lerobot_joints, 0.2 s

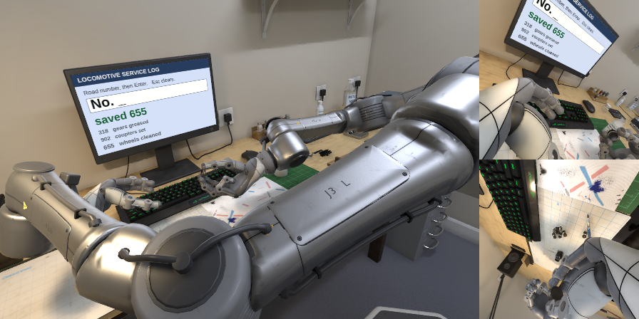R joints 67 -4 -67 74 -151 24 36, 516 431 191, 34 87 35, 7 35 -93, 17, tips 15 30 134, 26 62 136, 7 63 135, -11 47 61. L joints 10 72 4 67 138 -79 -2, 530 567 185, -10 -92 -38, -99 9 5, 74, tips 11 -2 134, 26 -92 136, 7 -93 135, -11 -44 71. Torso joints 674. Camera -21 658 505, 76 -48 -44, -56 -83 -8
{"right_j1.pos": 66.6, "right_j2.pos": -3.5, "right_j3.pos": -66.5, "right_j4.pos": 73.8, "right_j5.pos": -151.2, "right_j6.pos": 24.3, "right_j7.pos": 35.6, "right_grip.pos": 16, "right_thumb_x.pos": 15.1, "right_thumb_y.pos": 29.7, "right_thumb_z.pos": 134.3, "right_index_x.pos": 26.2, "right_index_y.pos": 62.3, "right_index_z.pos": 135.5, "right_middle_x.pos": 6.6, "right_middle_y.pos": 63.1, "right_middle_z.pos": 135.4, "right_ring_x.pos": -11.0, "right_ring_y.pos": 46.9, "right_ring_z.pos": 60.6, "left_j1.pos": 9.7, "left_j2.pos": 72.4, "left_j3.pos": 4.0, "left_j4.pos": 67.3, "left_j5.pos": 137.8, "left_j6.pos": -79.2, "left_j7.pos": -1.7, "left_grip.pos": 71, "left_thumb_x.pos": 10.7, "left_thumb_y.pos": -2.3, "left_thumb_z.pos": 134.0, "left_index_x.pos": 25.5, "left_index_y.pos": -91.8, "left_index_z.pos": 135.7, "left_middle_x.pos": 6.7, "left_middle_y.pos": -93.2, "left_middle_z.pos": 135.3, "left_ring_x.pos": -10.5, "left_ring_y.pos": -43.6, "left_ring_z.pos": 71.1, "t1.pos": 674.3}

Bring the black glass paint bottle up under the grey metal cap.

{"right_j1.pos": 66.5, "right_j2.pos": -3.5, "right_j3.pos": -66.5, "right_j4.pos": 73.7, "right_j5.pos": -151.3, "right_j6.pos": 24.2, "right_j7.pos": 35.6, "right_grip.pos": 2, "right_thumb_x.pos": 14.1, "right_thumb_y.pos": 39.5, "right_thumb_z.pos": 131.4, "right_index_x.pos": 25.1, "right_index_y.pos": 57.9, "right_index_z.pos": 134.4, "right_middle_x.pos": 6.5, "right_middle_y.pos": 57.5, "right_middle_z.pos": 132.8, "right_ring_x.pos": -11.0, "right_ring_y.pos": 47.0, "right_ring_z.pos": 60.6, "left_j1.pos": 4.2, "left_j2.pos": 72.4, "left_j3.pos": 7.5, "left_j4.pos": 64.8, "left_j5.pos": 137.8, "left_j6.pos": -73.5, "left_j7.pos": -3.7, "left_grip.pos": 58, "left_thumb_x.pos": 11.7, "left_thumb_y.pos": -9.0, "left_thumb_z.pos": 134.1, "left_index_x.pos": 25.5, "left_index_y.pos": -84.4, "left_index_z.pos": 135.6, "left_middle_x.pos": 6.7, "left_middle_y.pos": -85.6, "left_middle_z.pos": 135.4, "left_ring_x.pos": -10.5, "left_ring_y.pos": -43.5, "left_ring_z.pos": 70.8, "t1.pos": 674.8}
